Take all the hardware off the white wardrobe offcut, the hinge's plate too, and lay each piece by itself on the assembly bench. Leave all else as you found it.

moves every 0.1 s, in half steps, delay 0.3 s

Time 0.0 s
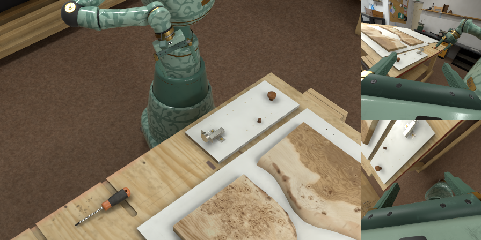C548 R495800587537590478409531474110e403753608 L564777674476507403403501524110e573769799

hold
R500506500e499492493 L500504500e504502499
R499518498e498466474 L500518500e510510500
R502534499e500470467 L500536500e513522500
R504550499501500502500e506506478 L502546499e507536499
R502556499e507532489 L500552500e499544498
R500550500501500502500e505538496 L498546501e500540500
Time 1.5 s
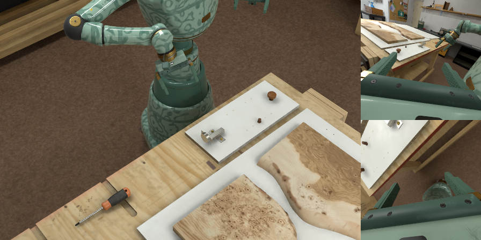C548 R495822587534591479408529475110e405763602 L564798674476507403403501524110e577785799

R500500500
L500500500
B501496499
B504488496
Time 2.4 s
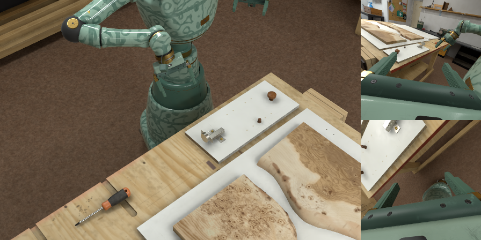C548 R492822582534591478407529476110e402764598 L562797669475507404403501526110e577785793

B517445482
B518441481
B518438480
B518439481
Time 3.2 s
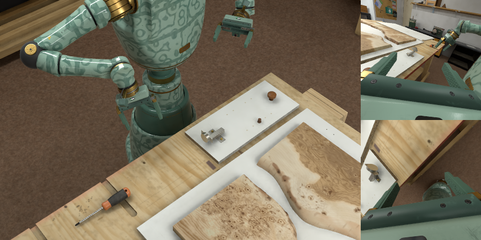C548 R460823539532592475405529485110e372764565 L538797618465507407406501535110e566785740

B513458486
B511465489
B508473492
B505482494
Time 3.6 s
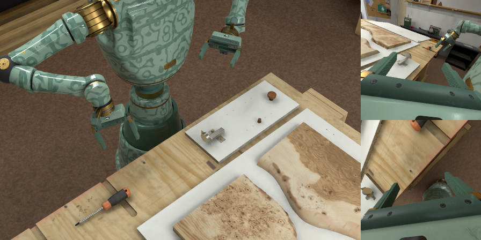C548 R442823518531592474405529491110e355764549 L524797592460507409408501540110e558785714

B503492497
hold
hold
hold
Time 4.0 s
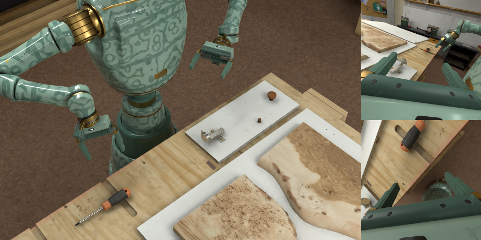C548 R432823508530592473405529493110e346764541 L516797580457507410410501543110e553785700

hold
hold
hold
hold
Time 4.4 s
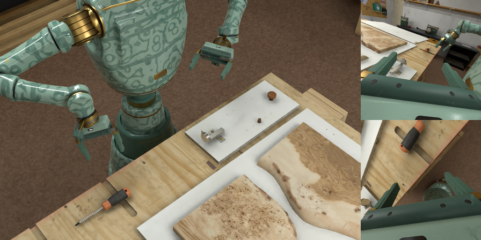C548 R432822508530592473405529493110e345764540 L516797580457507410410501543110e553785699

hold
L502500499499500496500
L506500495495498491500
L511498491493496485500
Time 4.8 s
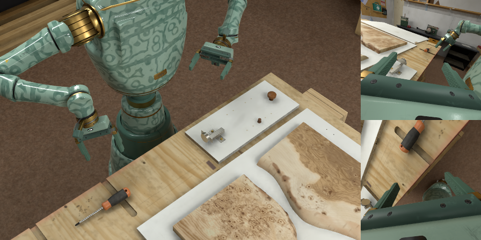C548 R432822508530592473405529493110e346764540 L516797580457507410410501543110e553785699

L514496489491494479500
L519494488488494474500
L522494486483494468500
L525490483481492462500
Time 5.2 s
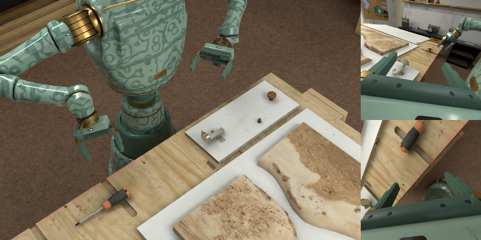C548 R432822508530592473405529493110e346764540 L517797578459507409409508541110e554785699

L528484481480490458500
L530478479476488453500
L531474478472488448500
L531466481469488443500e507502487
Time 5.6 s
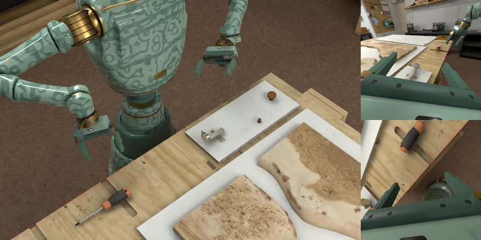C548 R432823508530592473405529493110e346764540 L521796576464506407412531536110e554787697

L529458482466486440500e513498485
L526450482462486435500e512500483
L521444484460486432500e511502481
L513436490456486428500e512500480
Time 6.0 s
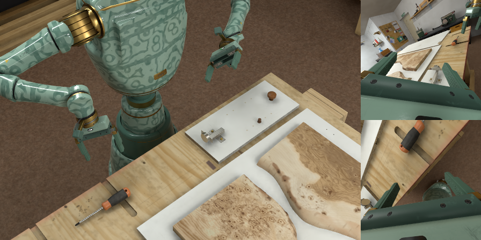C548 R432823508530592473405529493110e346764540 L529790571475498403432572516110e557787694

L504432495452486426500e512500480
L494430499448488424500e514500479
L484432505447490422500
L470436513446490421500
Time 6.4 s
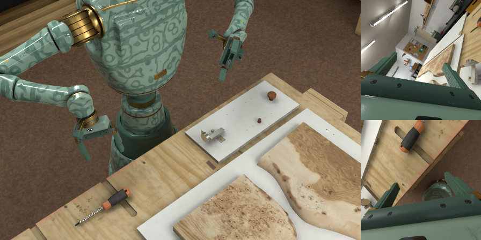C548 R432823507530592473405529493110e346764540 L533778567480480404478596485110e559787690

L460442521442490419500
L451454525439494418500
L442466530439498418500e516496475
L437482534439500415500e514496476
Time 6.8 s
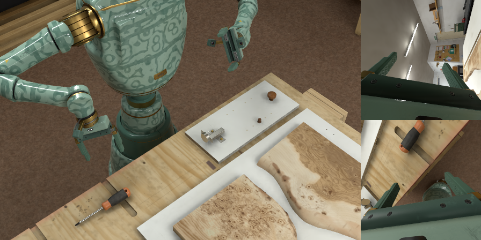C548 R432823507530592473405529493110e346764540 L530763568469458415536578449110e563786686

L436500535439500415500
L436520535439504418500
L442536533440508417500
L454552528443510417500e516486475
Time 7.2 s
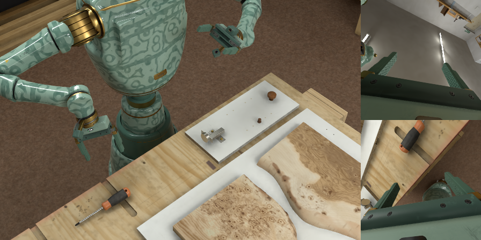C548 R432823507530592473405529493110e346764540 L518756574441452435569512429110e566786680

L466568524446512418500e513488477
L479578519449514418500e514486476
L494584512453516420500e516484475
L509588505459518421500e514484476
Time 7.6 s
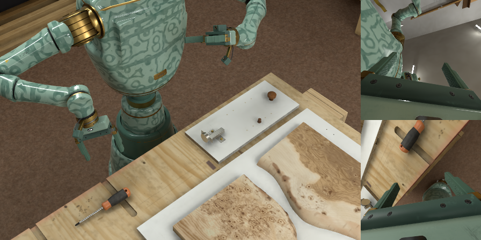C548 R432823507530592473405529493110e346764540 L505763581414473456550440438110e569783675

L527588499463518423500e514482479
L541584494467518425500e514482479
L554576488469516428500e514482482
L566568484473516430500e512482483
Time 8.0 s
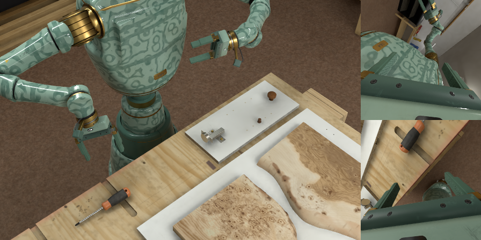C548 R432823507530592473405529493110e346764540 L503781584406516470495407464110e572780670

L573558483478514433500e511482484
L578548480481512436500e511484484
L581538480485512441500e511484484
L581528480487510444500e509484485
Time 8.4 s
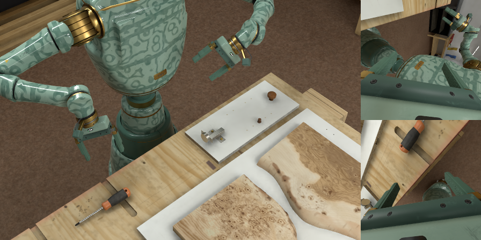C548 R432823507530592473405529493110e346764540 L515799582423557472443418490110e575777667

L576518481489508447500e506486488
L573510483492506453500e504490489
L567504486494504459500e505488491
L560500486495502464500e505488491
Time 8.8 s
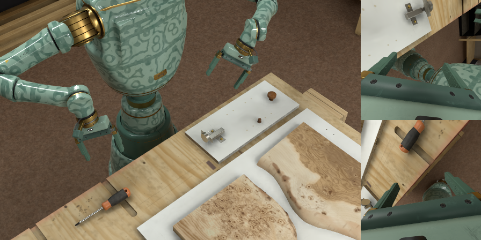C548 R432823507530592473405529493110e346764540 L532808578452582469413451506110e577773664

L551496488497502470500e504490492
L544494491498502474500e504492492
L535494493498502478500e504494495
L525494496499500486500e502496496
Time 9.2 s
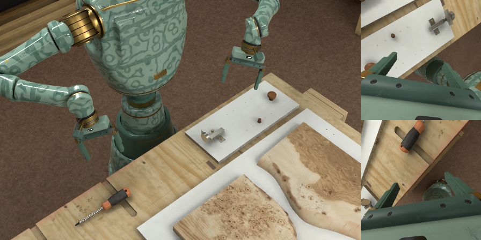C548 R432823507530592473405529493110e346764540 L547809575479592466402482511110e578770662

L518496496498500491500
L510498500499500496500
L503498500500500497500
hold
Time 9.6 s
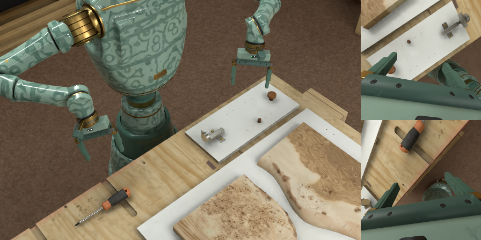C548 R432822507530592473405529493110e346764540 L556808573493593465401497513110e579769660

hold
hold
hold
R503498498499502498500
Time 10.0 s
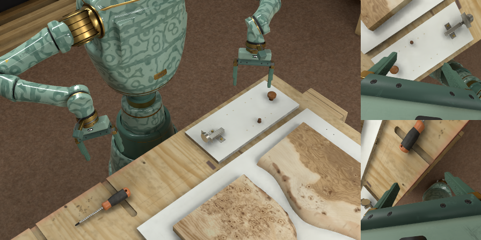C548 R432823507530592473405529493110e346764540 L557808573496594465401500513110e579769660

R510496490495504494500
R518492478493504488500
R528486471491506482500
R535482463487508477500
R544474456482510471500
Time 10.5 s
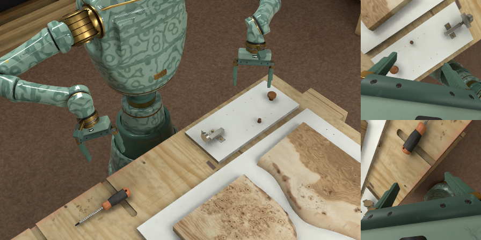C548 R433822506532590470405532494110e346764540 L557808573495594465401500513110e579769660

R553466451480510465500
R561456448478508462500
R568446447474504457500e518544501
R575434449472500451500e523544500
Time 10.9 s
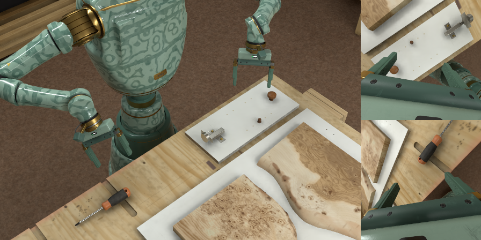C548 R442817497546579459413549496110e347768540 L557808573495594465401500513110e579769660

R582422459471494449500e529548495
R588410470468490446500e537550489
R593402486467484447500e543550484
R599394507464474447500e551548478
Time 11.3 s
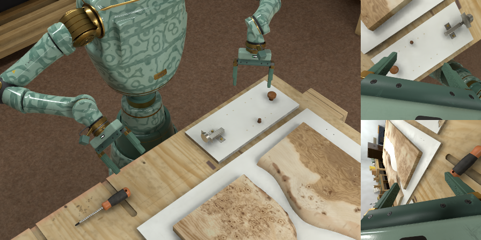C548 R458805486567551446433573486110e351777539 L557808573496594465401500513110e579769660

R601390528461466450500e558544473
R600390554460458455500e564538468
R600396579459450461500e572530462
R597408602457444468500e578522457
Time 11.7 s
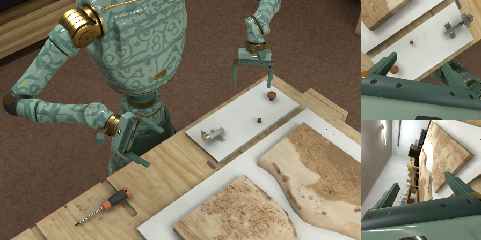C548 R476786484584513448464586463110e361787535 L557808573496594465401500513110e579769660

R593424626453440476500e583512453
R586448643451434485500e586502451
R574470650448432495500e589490448
R560498649445434507500e586476448
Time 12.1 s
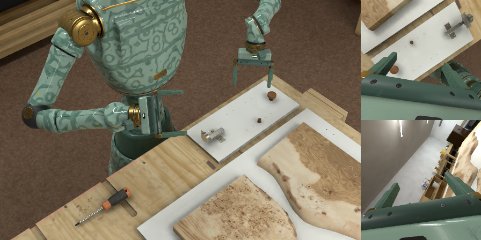C548 R500762503595471489513571431110e377793527 L557808573496594465401500513110e579769660

R546524637442438517500e583466450
R534548618441444525500e580456453
R527566596439452532500e577446455
R518576569438458538500e575440459
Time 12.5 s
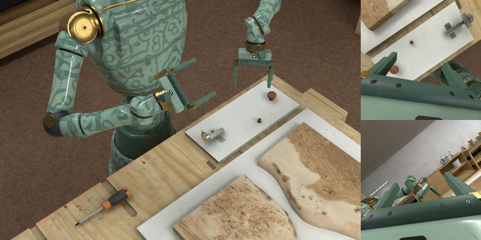C548 R514757531588473539548545424110e396792516 L557808573496594465401500513110e579769660

R511582540438468541500e570436466
R504580512438476541500e561434470
R499570488441486541500e554432475
R497560470445494537500e546434482
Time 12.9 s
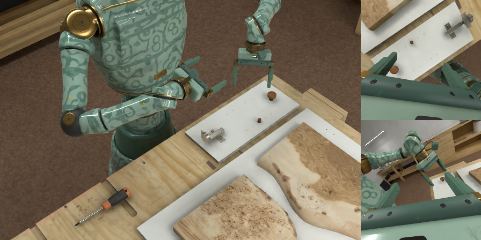C548 R520773554565523573569523432110e413782508 L557808573496594465401500513110e579769660

R495548458449498535500e543438487
R494534454453502531500e537444492
R495522451458506525500e532452495
R494514454465506520500
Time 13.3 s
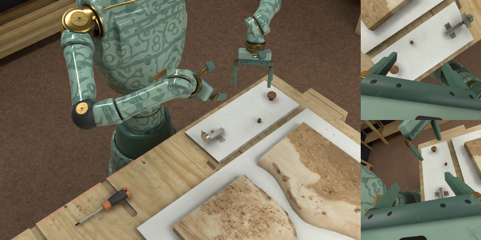C548 R520788550545567558571513431110e425768503 L557808573495594465401500513110e579769660

R495508461472506517500
R497504470479506512500
R498502481486504505500
R498498491494502502500
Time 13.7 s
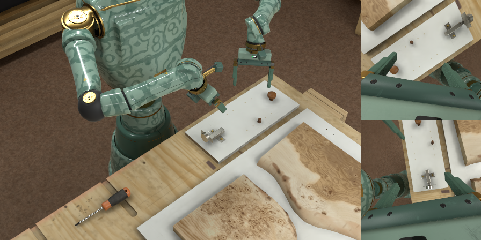C548 R519793539533588534567504426110e431758501 L557808573495594465401500513110e579769660

hold
hold
hold
hold
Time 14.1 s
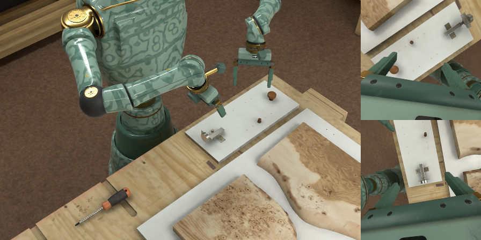C548 R519793535530592526565500424110e433753501 L557808573495594465401500513110e579769660

hold
R498498501
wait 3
R498532501498500501460 L500524500500500500460
R498564501498500501460 L500548500500500500460
R500576500500500500460 L498556501500500500460
R499574498500500500464 L498552501499500498460
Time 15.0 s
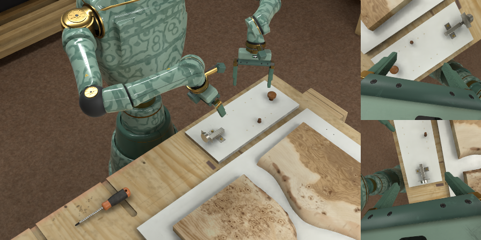C548 R519794536530592525565500424110e433753501 L557808573496593465401500513107e579769660

R497574500e493548511 L498532501499500498460
R498570501 L500510500500500500470
R498542501
R498514501 L498498501
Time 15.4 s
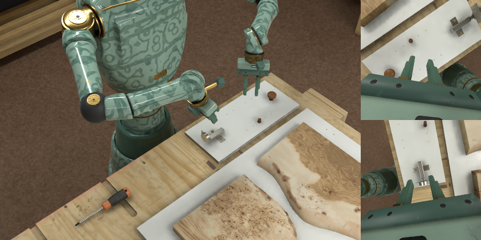C548 R518811535529592525565500424038e432761502 L557820573496594465401500513016e577773661

hold
hold
R509526508 L500536500
R519556515 L500572500
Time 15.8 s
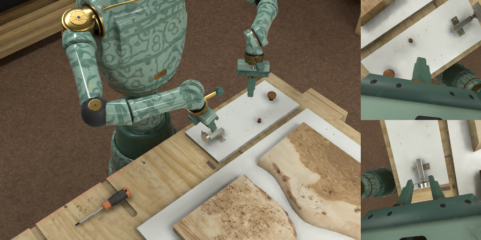C548 R518819536529592525565500424038e432767504 L557820573495593465401500513000e577774661

R522566518 L500582503
R520562520 L500572503497500500500
R515552516 L498554501
R511540511 L498534501
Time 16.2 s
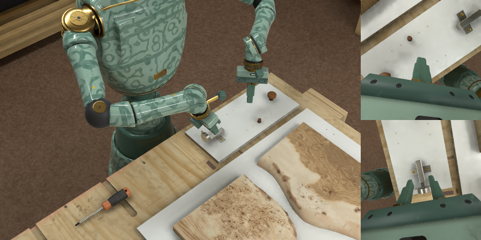C548 R521827538529592525565501424038e434770506 L557830573495594465401500513000e575777662

R508522507 L498516501
R503508500
hold
hold
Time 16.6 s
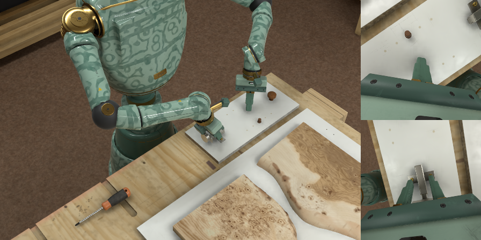C548 R524837541529592525565500424038e438777510 L557839573496593463401501513000e573782663

hold
hold
hold
R503500498
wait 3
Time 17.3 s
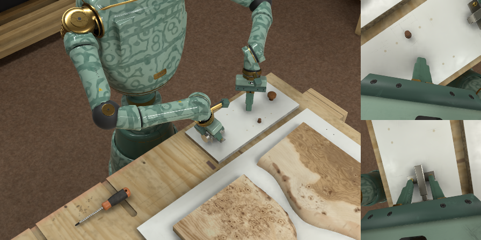C548 R524837541530592525565500424038e438777510 L557839573496593463401501513000e573782663

R502500499500500500462
hold
hold
hold
R500494500
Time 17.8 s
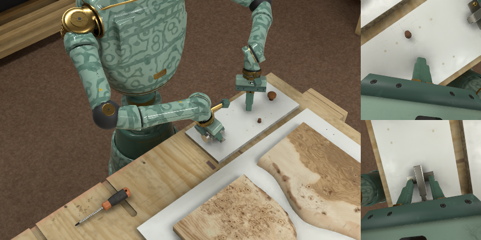C548 R525837541530592525565500424026e439777510 L557839573496593463401501513000e573782663

R500482500
R500460500
R502440499
R502446499500500500500
R502472499
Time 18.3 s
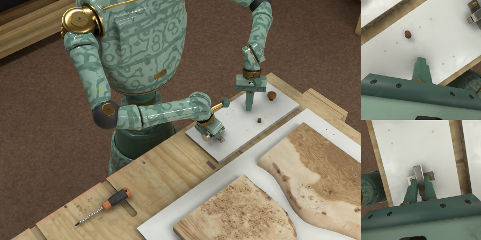C548 R525836541530592525565500424017e438776510 L557839573496593463401501513000e573782663

hold
hold
hold
R500492500 L500476500503490500500
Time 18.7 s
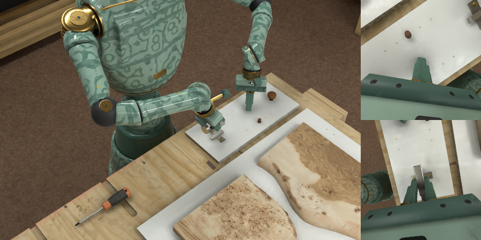C548 R524826541530592525565500424017e438771507 L557839573496593463401501513000e573782663

R496486495 L504438502501482502500
R473488468504500495500 L524428504497478500500
R445498439507500492500 L543448512497478500500
R431502424508500491500 L566470517498478501500
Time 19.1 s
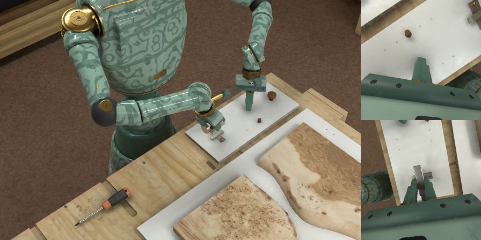C548 R525826541530592525565500424017e438771507 L557838573497593464400500510000e573781663

R434502422508500491500 L586490519498478501500
R435504424508500491500 L594498523497480500500
R435502424508500491500 L595498525497480500500
R433502423508500491500 L594496526499478498500
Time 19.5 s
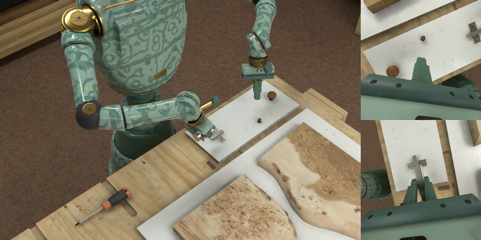C548 R515824529535589528564499423017e424771503 L566826575503593462400500493000e575775667

R433502423507500492500 L586498522499480498500
R433502423507500492500 L554498514499488498500
R435504426508500491500 L516500505
R440510433508500491500 L501500502
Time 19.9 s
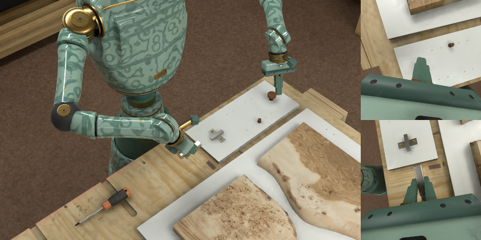C548 R501825512541585534564500423017e407770502 L587826580509592462403500477000e576771673

R449520441505500491500
R466544460
R484562479
R495562494
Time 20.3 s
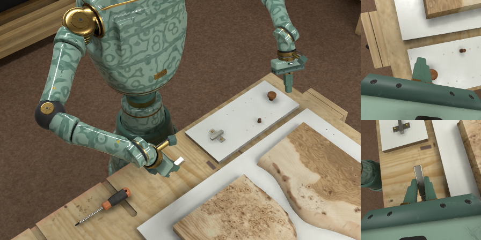C548 R488826496547579539564500423017e397769503 L594826582511592462404500472000e576771674

R497550500500500500500
R498526501
R498508501
hold
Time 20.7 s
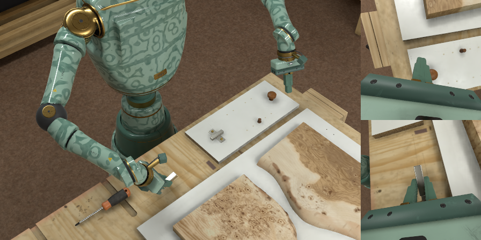C548 R483837490548578540564500423017e398773505 L594826582511592462404500472000e576771674

hold
hold
hold
hold
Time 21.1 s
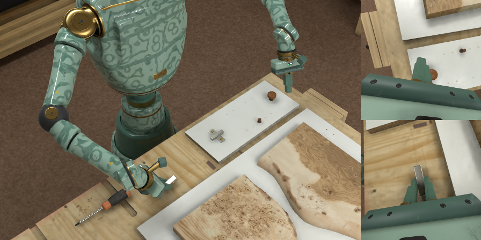C548 R483841490549578540564500423017e398775505 L593826582511592462404500472000e576771674

hold
R500500503500500500521
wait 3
R494478495498504501500
R482438484500508503500
R486420488498512504500
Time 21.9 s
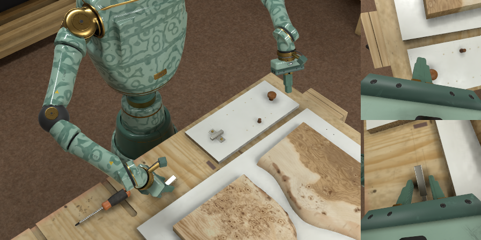C548 R483841490548578540564500423038e398775505 L593826582511592462404500472000e576771674

R505432506498514504500
R531456527498514504500
R558480549500514503500
R575494563500514503500
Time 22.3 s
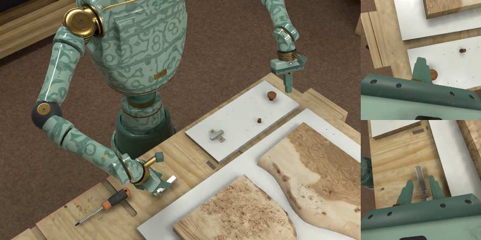C548 R480830488549579537560500420038e393769504 L593826582511592462404500472000e576771674

R577498567498514504500
R578498568498514504500
R578498568500514503500
R580498570500514503500
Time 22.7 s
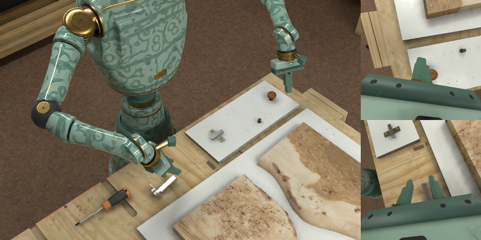C548 R491825498550581530551501414038e396769504 L594826582511592462404500472000e576771674

R577498569498514504500
R577498569498516504500
R577498569498516504500
R576500568498514504500
